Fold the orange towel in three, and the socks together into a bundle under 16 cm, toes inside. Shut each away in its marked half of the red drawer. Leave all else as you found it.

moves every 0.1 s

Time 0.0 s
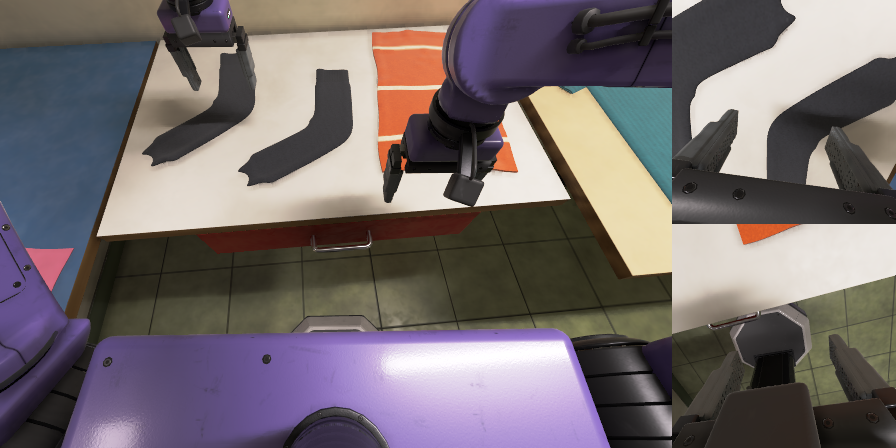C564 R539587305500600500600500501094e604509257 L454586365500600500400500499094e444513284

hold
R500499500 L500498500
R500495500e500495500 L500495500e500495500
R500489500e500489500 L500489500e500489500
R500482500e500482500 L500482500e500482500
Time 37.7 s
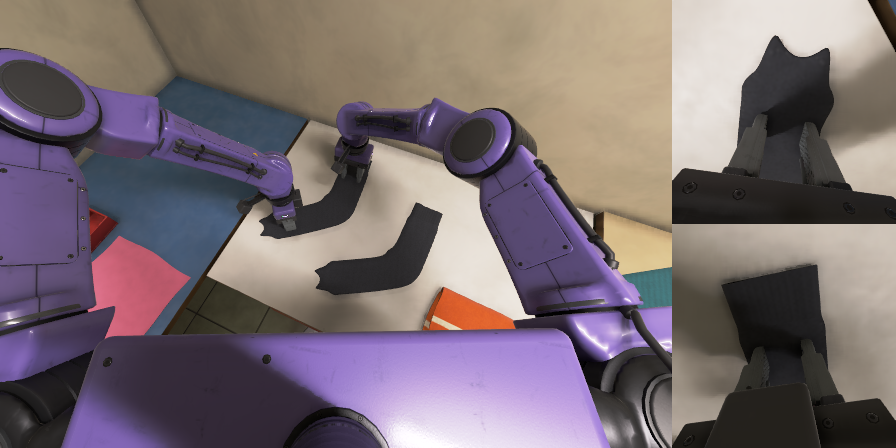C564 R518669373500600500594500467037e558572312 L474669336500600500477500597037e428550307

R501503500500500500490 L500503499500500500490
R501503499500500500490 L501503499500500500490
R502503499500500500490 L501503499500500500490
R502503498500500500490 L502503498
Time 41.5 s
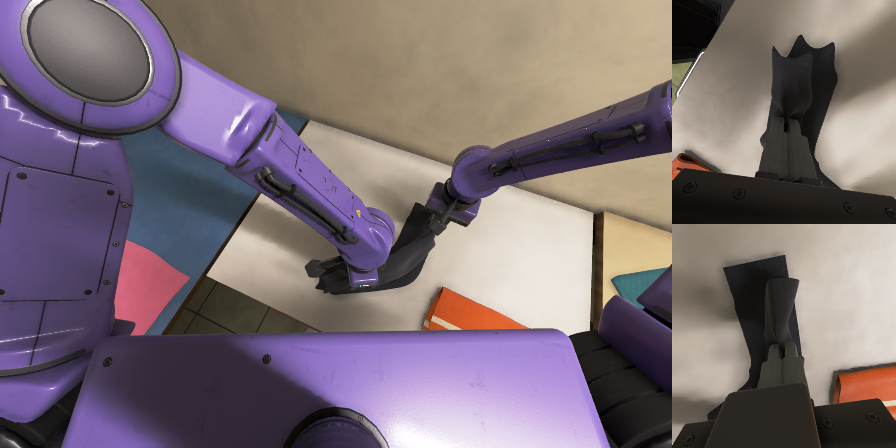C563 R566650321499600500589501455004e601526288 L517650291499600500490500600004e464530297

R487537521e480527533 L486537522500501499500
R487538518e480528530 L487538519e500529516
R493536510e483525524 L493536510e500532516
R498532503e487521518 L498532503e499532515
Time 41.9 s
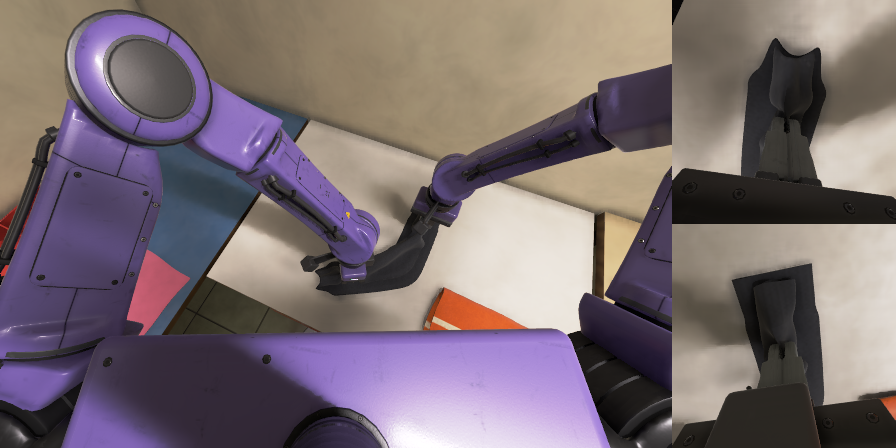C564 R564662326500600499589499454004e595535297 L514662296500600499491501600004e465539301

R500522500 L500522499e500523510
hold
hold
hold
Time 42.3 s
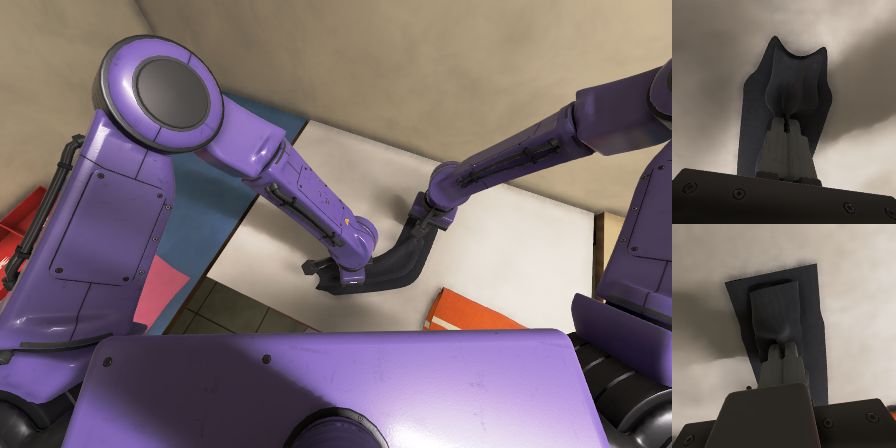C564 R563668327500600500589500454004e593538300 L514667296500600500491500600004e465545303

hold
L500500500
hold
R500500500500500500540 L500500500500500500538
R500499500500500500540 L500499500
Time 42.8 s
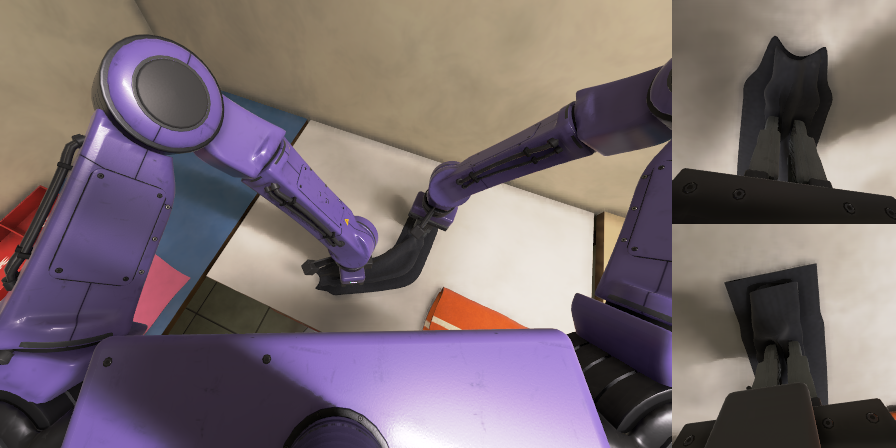C564 R563668327500600500589500454028e593538300 L514667296500600500491500600030e465545303

R500497500500500500540 L500497500
R500496500500500500517 L500496500
R500494500 L500494500
R500484499 L500484500
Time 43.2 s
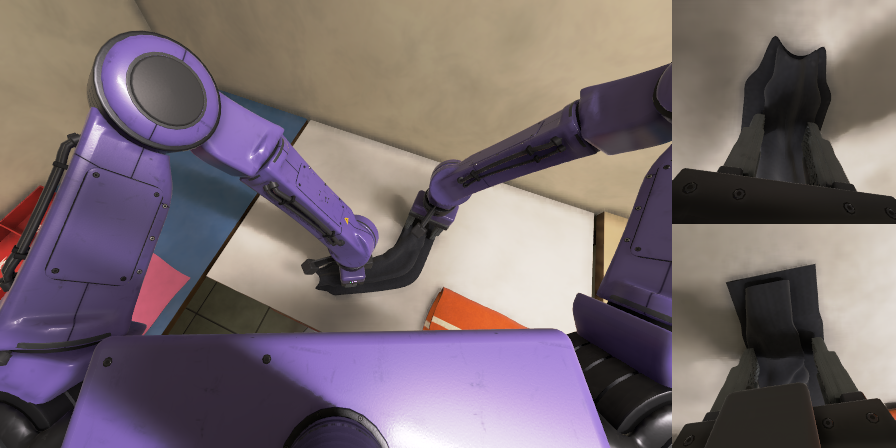C564 R563666327500600500589500454060e593538300 L514666296500600500491500600042e464544303

R498472499 L498471501
R491463494500498500500e509475481 L488459506502502500500
R482462489500496500500 L475455512505504499500
R473472484500492500500 L458463521508507499500e454465488
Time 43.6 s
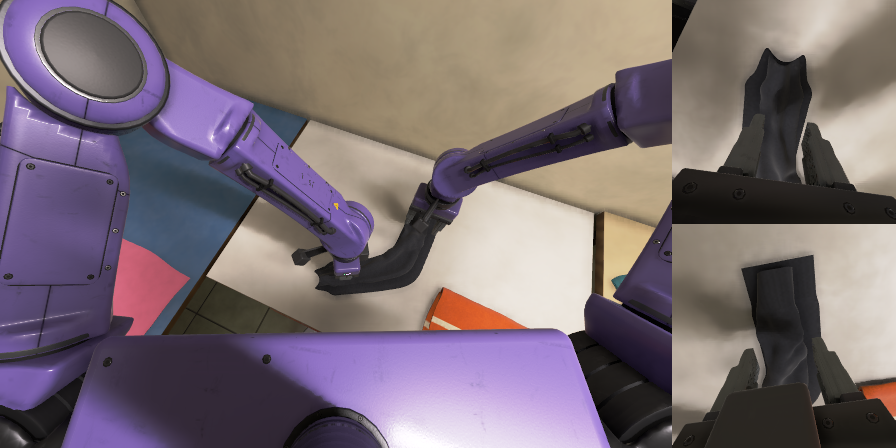C564 R560655325500600500590501457060e595531295 L509654299501600503493497600042e457535301

R467485481500490500500 L446474528511509498500e452470486
R462497479500488500500 L439484532512510498500e449476486
R461503477499488500500 L437489533513511498500e449480484
R460505477499487500500 L437490533513510499500e447484482
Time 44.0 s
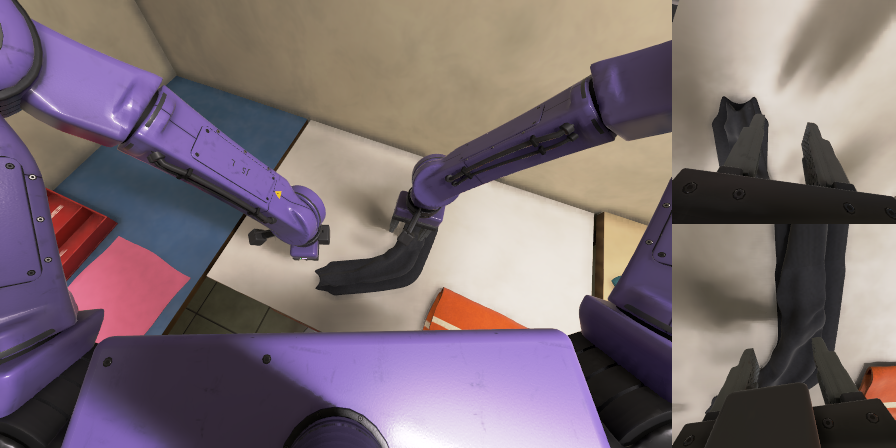C564 R548653318500600500595500469060e588527295 L490648309505599517504483598042e441526296

R460505476500488500500 L437490532513510499500e443489480
R459505476500488500500 L436489532513510499500
R459505476500488500500 L436490532513511498500
R459505476500487500500 L436490533514511498500
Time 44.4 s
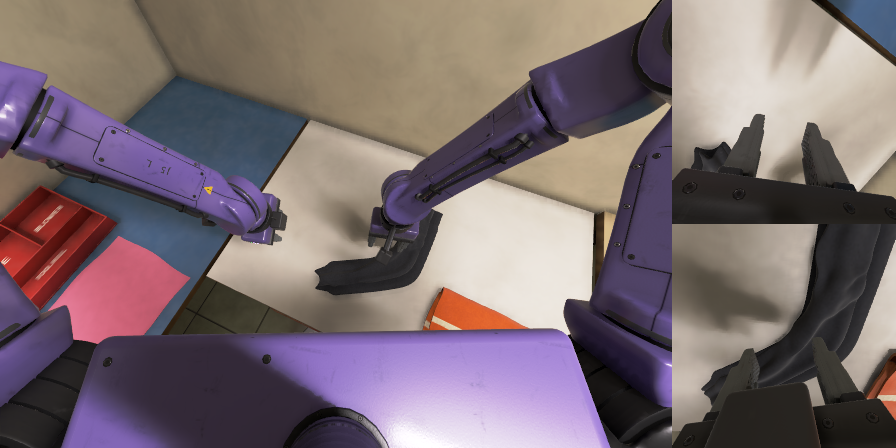C564 R535655310500600500598500482060e575527298 L470644320510595530515469594042e421523289

R460505476500487501500e465503505 L436490533514511498500
R460505476500487501500e466505504 L437490532514510499500
R460505476500488501500e467507503 L437489531513510499500
R461505477500488500500 L437490531513510499500
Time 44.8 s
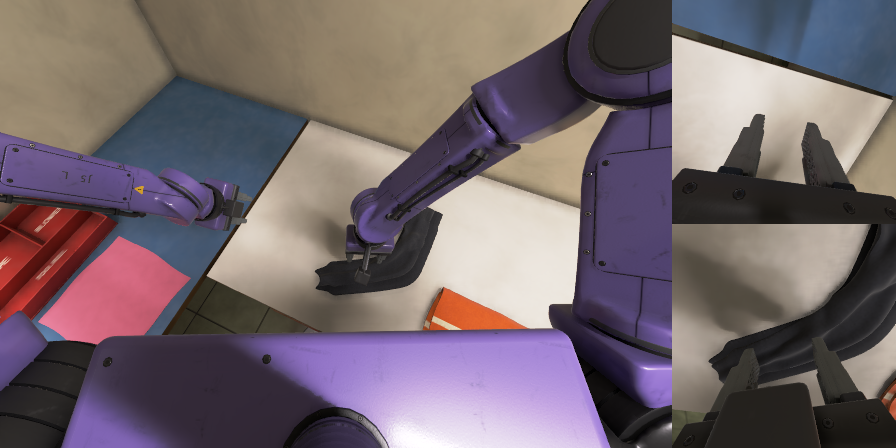C564 R522657303500600500600500497060e563528299 L449641331517589542525455585042e402525277

R463506478500488500500 L438489531513510499500
R469508481500489500500 L445491528512509499500
R475510486500491501500 L455492523510507499500
R483516490 L472495514506505499500
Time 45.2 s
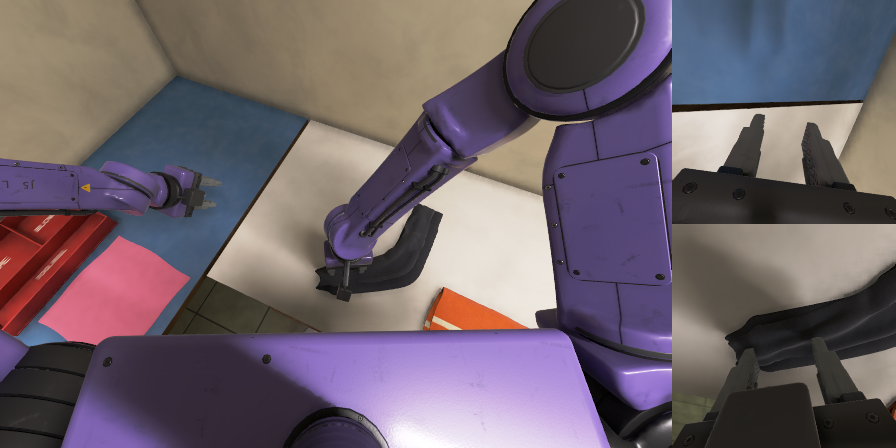C564 R512659297500600500600500509060e553530299 L432638340523583551533444576042e393527266

R488522493e479517505
R494527496e485523509 L496499502
R497527498e492526512
R499520500500500500500
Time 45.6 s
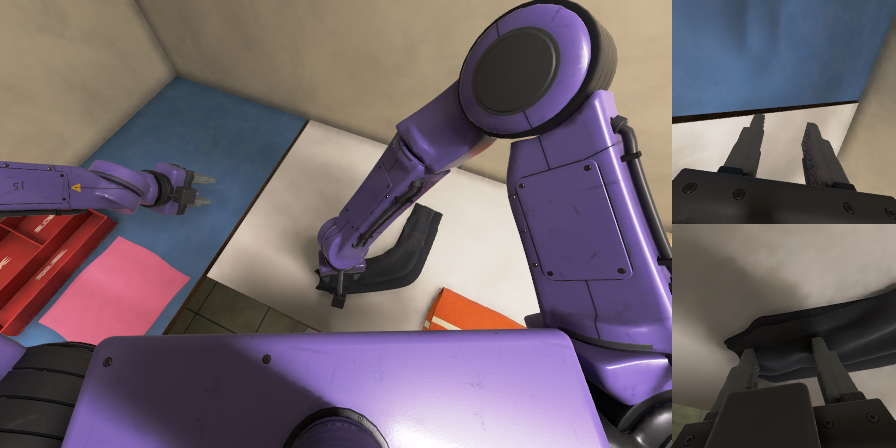C564 R509668295500600500600500510060e547537302 L430638340524582552534442575042e391528265

hold
L500500500
hold
hold
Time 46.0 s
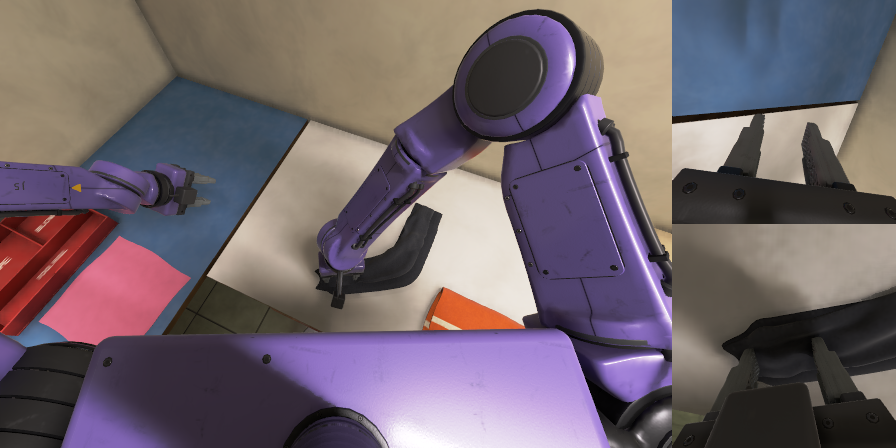C564 R509669296500600500600500510060e547539303 L430638341524582552534442575042e391528265

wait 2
L501500501
hold
L501500501
hold
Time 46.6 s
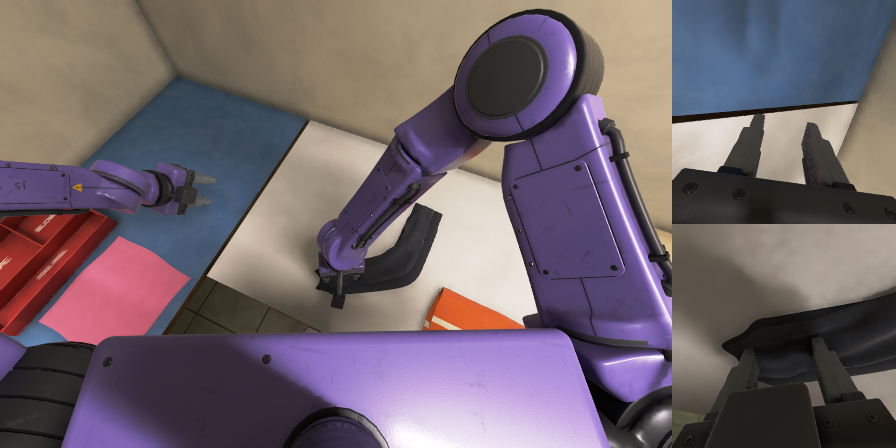C564 R509669296500600500600500510060e547539303 L430638341524582552534443575042e391528265

hold
R502503500500500500490
R503503500500500500490
R505503501500500500490
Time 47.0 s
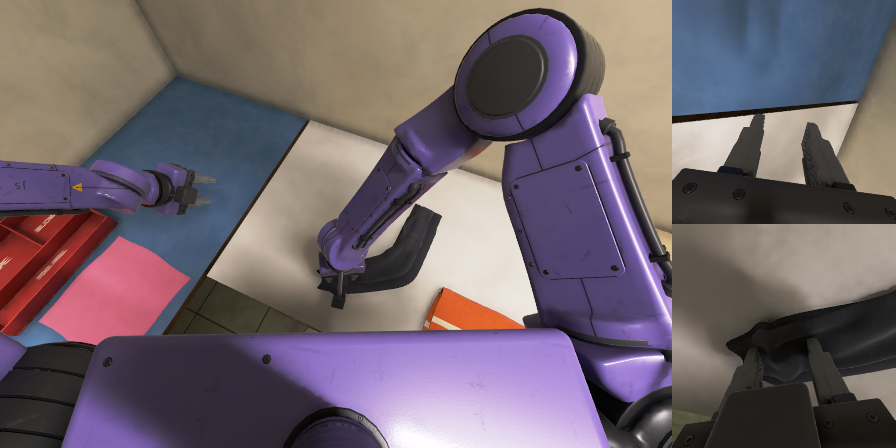C564 R509669296500600500600500510050e547539303 L430638341524582552534443575042e391528265

R506503501500500500490
R506503501500500500490
R506503501500500500490
R506504501500500500490
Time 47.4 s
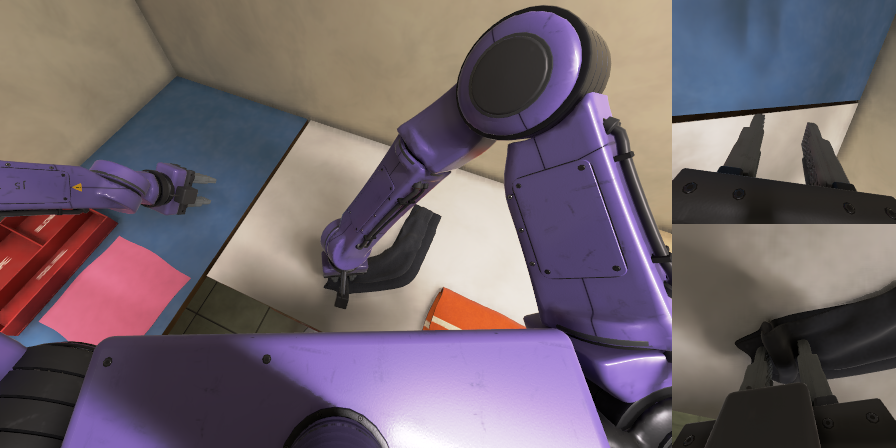C564 R511669296500600501600500510024e548539303 L430638341524582552534442575042e391528265

R506504501500500500490
R506503501499500500490
R506503501499500500490
R506504500500500500492
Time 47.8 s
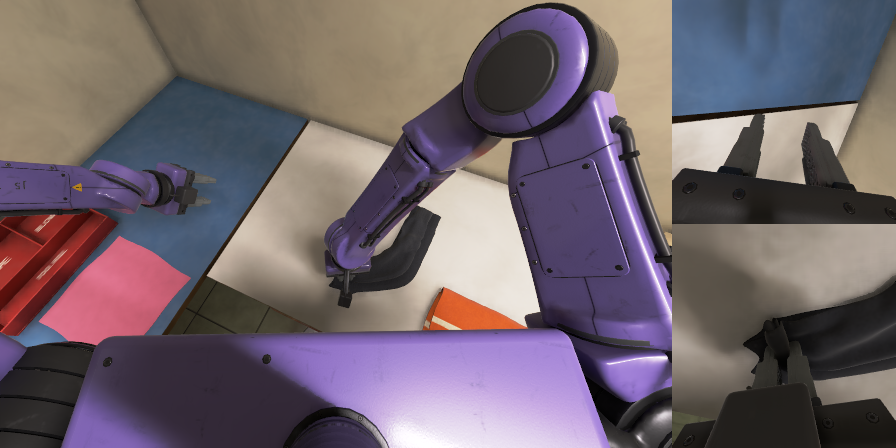C564 R512669296499600500600501510009e549538303 L430638341524582552534442575042e391528265

R507504500500500500494
R507504500
R508504501500500499500
R507504501
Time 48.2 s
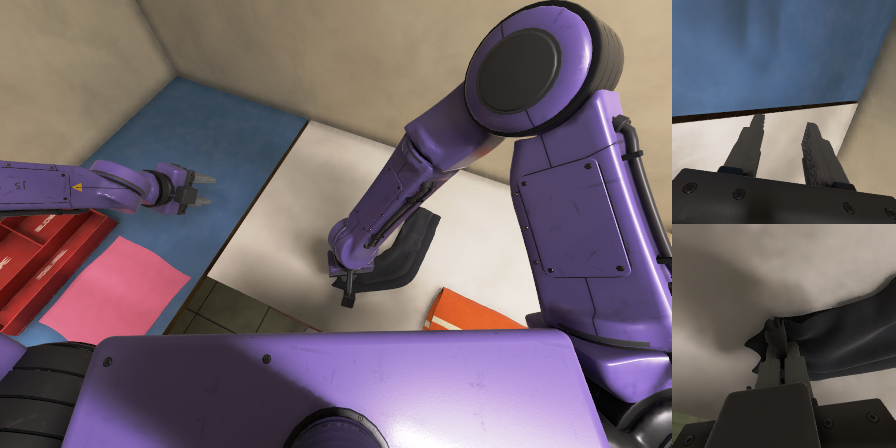C564 R514669296499600500600501510008e549538303 L430638341524582552534442575042e392528265

R507504501
R507504501
R507504501
hold
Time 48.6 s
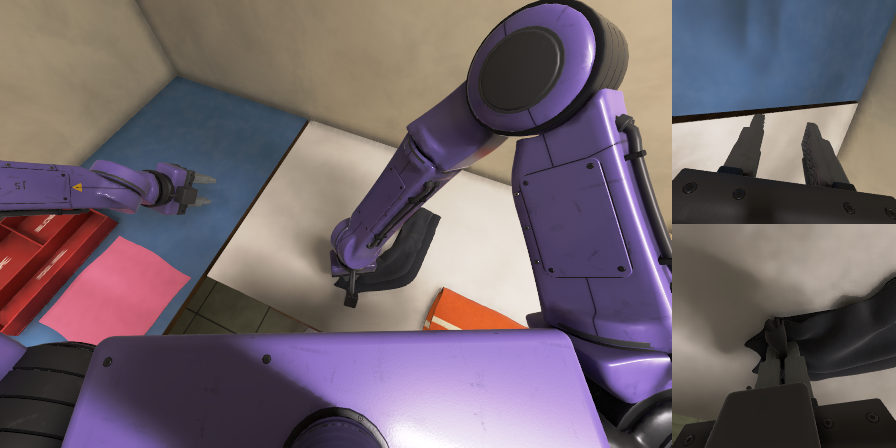C564 R515669296499600500600501510008e550537303 L430638341524582552534442575042e392528265

R505504501
hold
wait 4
R506491503499496500500e516496501
R510479506499491501500e533488501
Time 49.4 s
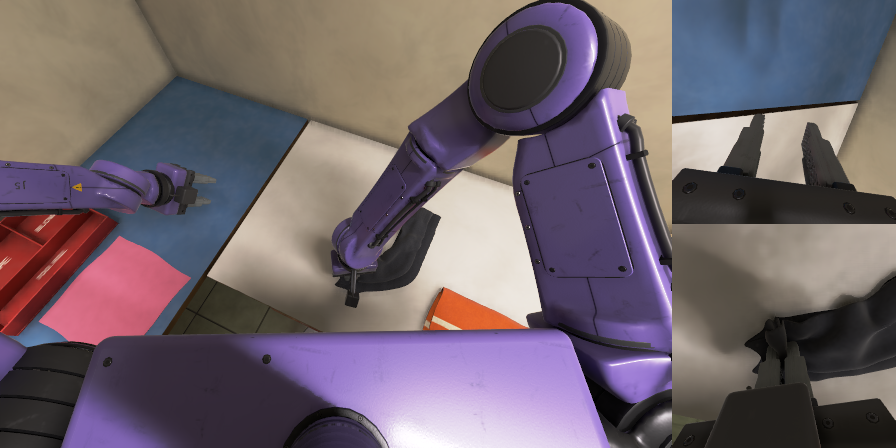C564 R516668297500600500599500511008e551537303 L430638341524582552534442575042e392528265

R517464511498485502500e555481498
R523454515498481503500e571479494
R532454521498478503500e584485490
R540459527498477503500
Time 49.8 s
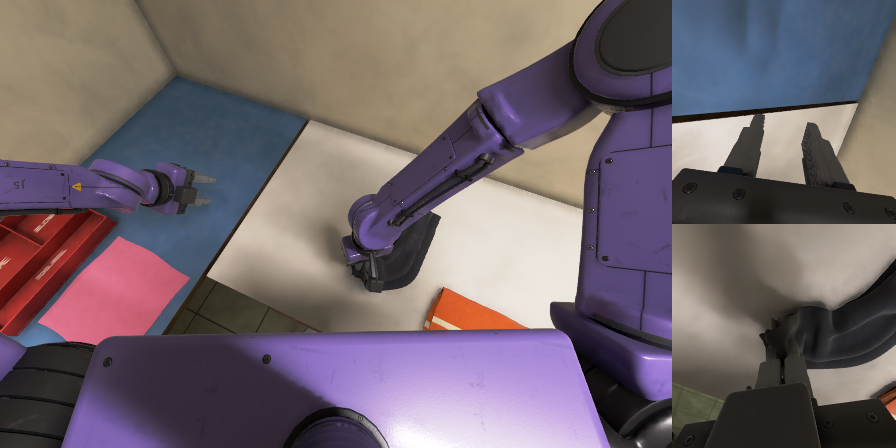C564 R523655301497600498596504529008e571531301 L430637341524582552534442575042e392527265

R547469533497478503500
R551478536497479503500
R554487538497479503500e571520480
R555495538498479503500e562526480
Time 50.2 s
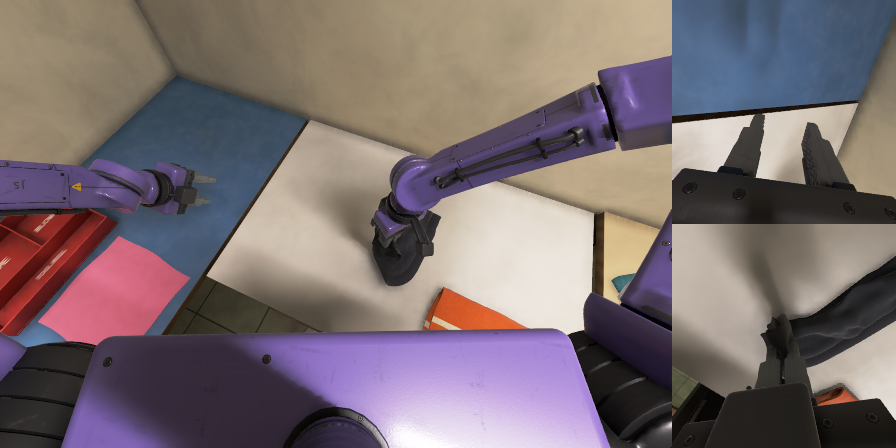C564 R536647311494600495587508549008e598533295 L430637341524582552534443575042e391527265

R555505538498479503500e551531484
R554513537498478503500e540533488
R550522535498478502500e528534495
R544529530498478502500
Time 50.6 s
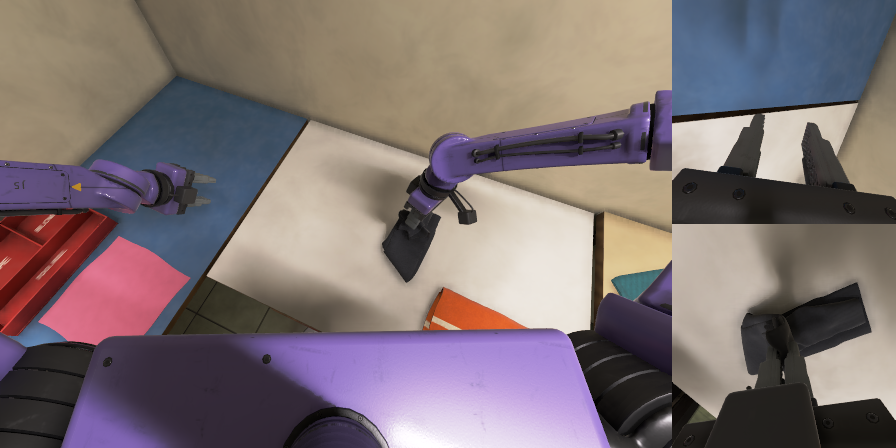C564 R555650324492599490570513570008e613543290 L430637341524582552534443575042e391528265

R533531523498481502500
R523531516499483502500
R516529511499485502500
R512527508499487502500
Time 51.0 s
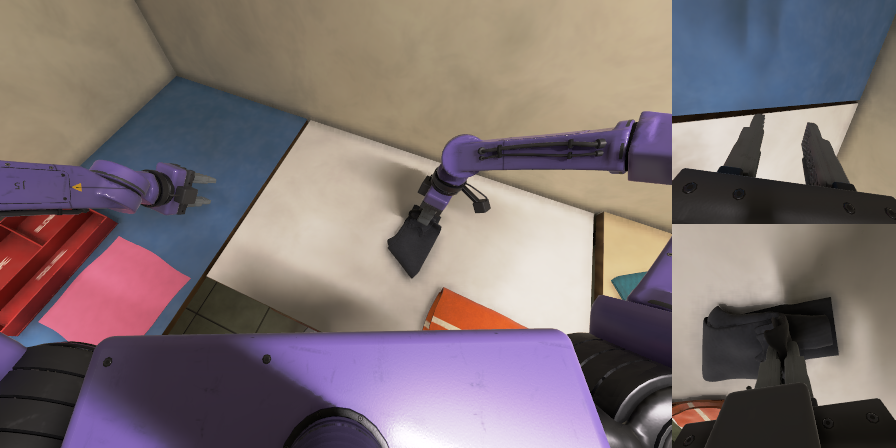C564 R565660331491599486554516583008e615553292 L430638341524582552534443575042e391528265

R507519505500491501500
hold
R501504501
hold
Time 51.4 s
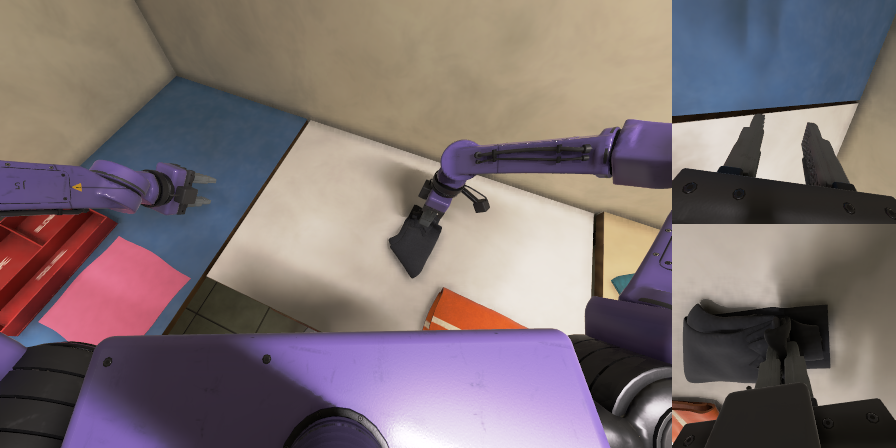C564 R566665332492599485547517586008e615556293 L430638341524582552534443575042e391528265

R500500500500500500500
hold
hold
hold
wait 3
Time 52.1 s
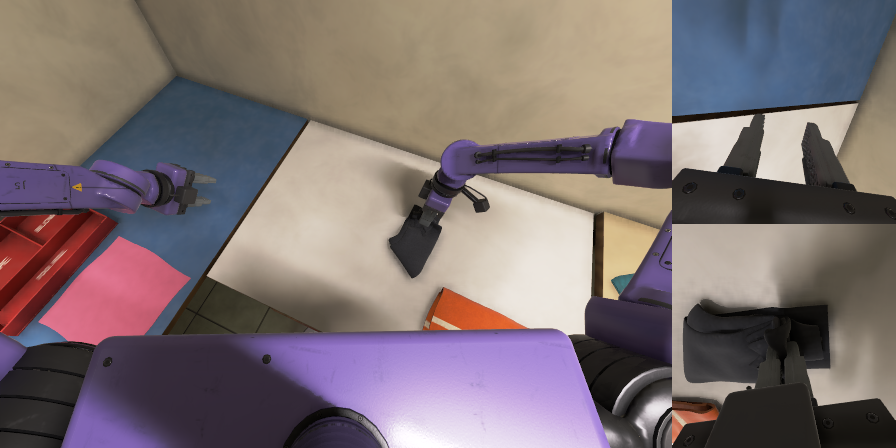C564 R566665332492598485547517586008e615556293 L430638341524582552534443575042e391528265

R501499500500500500540
R501498500500500500540
R500497500500500500527
R500494500
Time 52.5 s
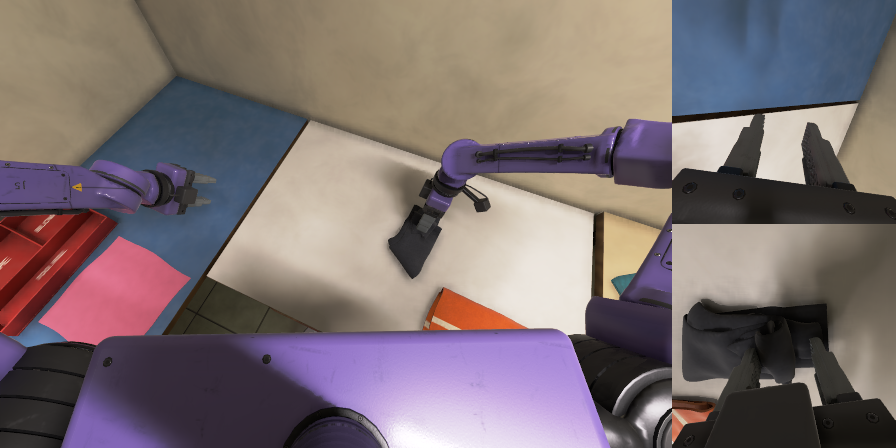C564 R566664332492598485547517586055e615556293 L430638341524582552534443575042e391528265

R500483500e505495494
R498473497
R489470483503500498500
R480475466506501497500
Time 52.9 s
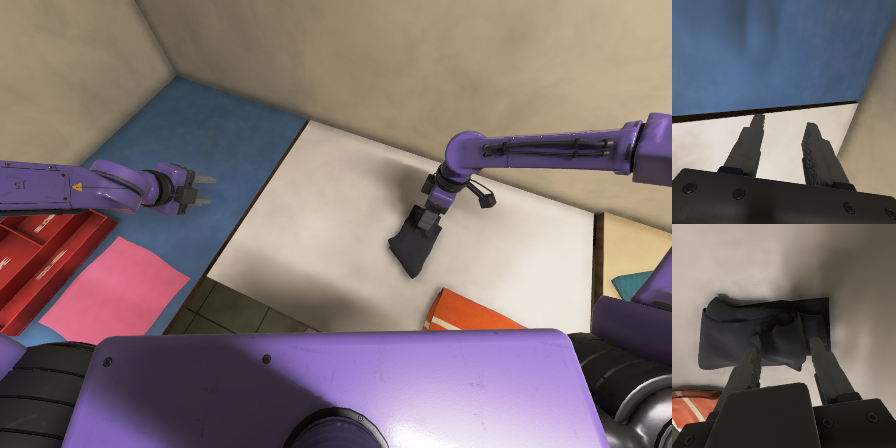C564 R566657331492599486547516587055e617552290 L430638341524582552534443575042e391528265

R471487452508502495500e498475492
R467498447509502495500e489478501
R469510450509502495500e480486511
R475519459507502496500
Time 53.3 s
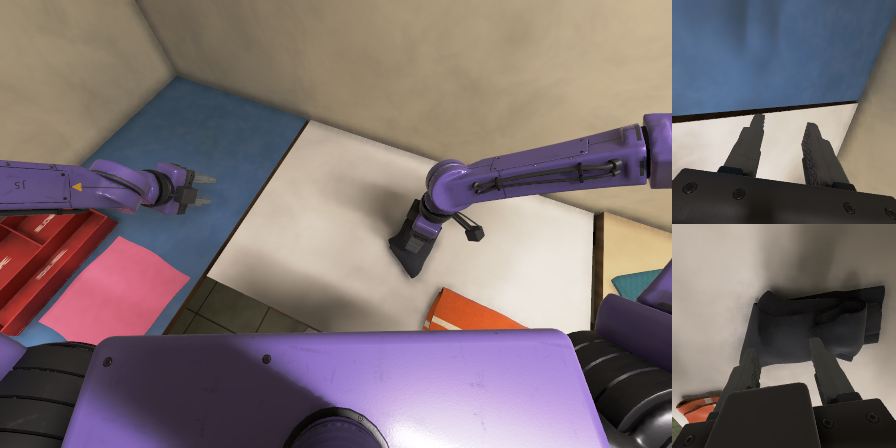C564 R556655315498600496550505587055e614545290 L430637341524582552534443575042e391528265

R484526472
R491529484502501499500
R496530493
R499529498
